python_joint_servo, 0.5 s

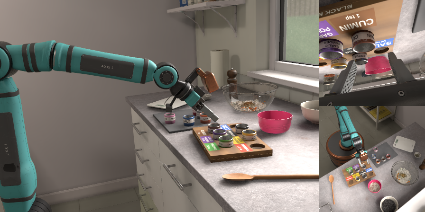R joints 29 -5 109 2 31 -2, 673 -337 82, 62 -33 -71, 47 88 0, 60. Camera -75 -1156 410, 52 81 -25, 83 -56 -7
arm.servo_j([0.508, -0.082, 1.906, 0.031, 0.534, -0.040])
arm.gripper.move(0.060)

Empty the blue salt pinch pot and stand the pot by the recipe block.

arm.servo_j([0.350, -0.154, 1.960, 0.019, 0.548, -0.027])
